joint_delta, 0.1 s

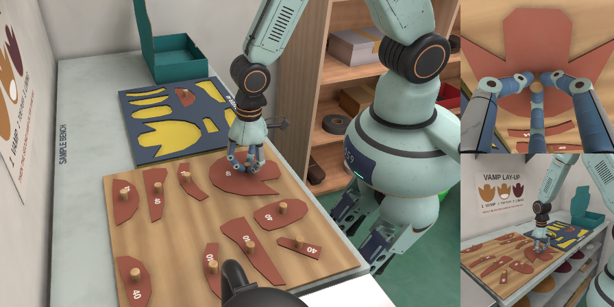R joints 0 25 122 0 25 -54, 393 -1 31, 0 0 -100, 59 80 0, 9, tips 0 -14 145, 10 6 145, -11 6 145. Torso joints 288. Base. Camera 647 713 621, -23 -78 -59, -96 28 -1

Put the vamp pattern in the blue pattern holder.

R500492501500507500491t500513493i485491491m517490489 B500500500
